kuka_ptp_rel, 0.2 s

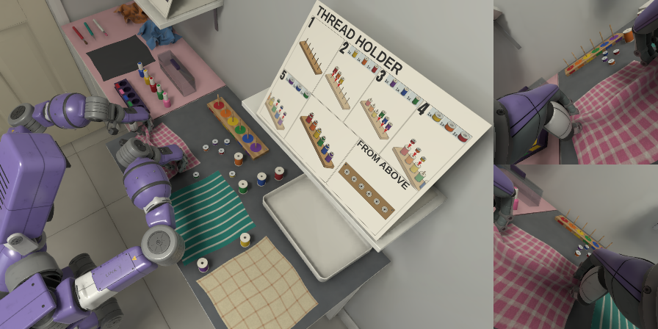R joints 143 16 -84 95 -119 90 -102, 624 40 34, 5 0 -100, 100 -1 5, 1, tips 16 42 122, 21 57 124, 4 58 124, -12 56 122. L joints 130 59 -68 110 65 -82 49, 622 232 35, 6 0 -100, -100 1 -6, 0, tips 15 -41 122, 21 -56 124, 4 -57 124, -12 -54 122. Torso joints 130. Base. Camera 374 -664 1081, 35 44 -83, 78 -63 0

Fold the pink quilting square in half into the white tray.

R: PTP_REL {A1 0.87, A2 -0.18, A3 0.58, A4 -0.30, A5 0.55, A6 0.52, A7 -0.37}
R: GRIP(0.0)
L: PTP_REL {A1 0.98, A2 -0.44, A3 0.70, A4 -0.58, A5 0.88, A6 -1.22, A7 -0.55}
L: GRIP(0.2)
